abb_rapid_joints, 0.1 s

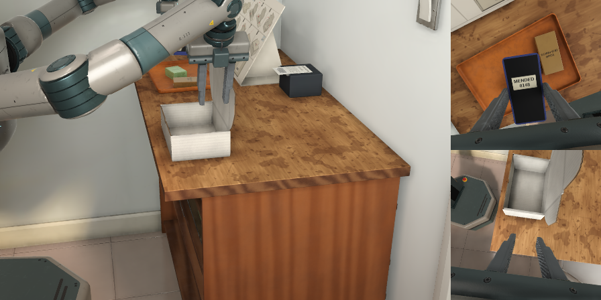R joints 108 36 -83 68 118 -102 -60, 680 -226 202, -7 37 -93, 99 17 0, 44. L joints 114 70 -95 91 98 -107 17, 551 543 112, 0 1 -100, -9 -100 -1, 72. Torso joints 485. Base. Camera 658 -1579 682, 3 91 -41, 100 -4 0
T_ROB_R: MoveAbsJ [107.8,36.5,-82.7,67.8,117.5,-101.6,-60.0], vmax, fine, tool0;
T_ROB_R: g_MoveTo 44.3;
T_ROB_L: MoveAbsJ [113.8,69.6,-95.2,90.7,98.0,-106.7,16.7], vmax, fine, tool0;
T_ROB_L: g_MoveTo 71.6;
Set_torso [485.1];
Set_base [0.0,0.0,0.0];

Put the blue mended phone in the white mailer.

T_ROB_L: MoveAbsJ [112.6,65.6,-93.3,96.8,101.4,-105.9,17.6], vmax, fine, tool0;
T_ROB_L: g_MoveTo 65.6;
Set_base [0.2,-0.1,0.0];
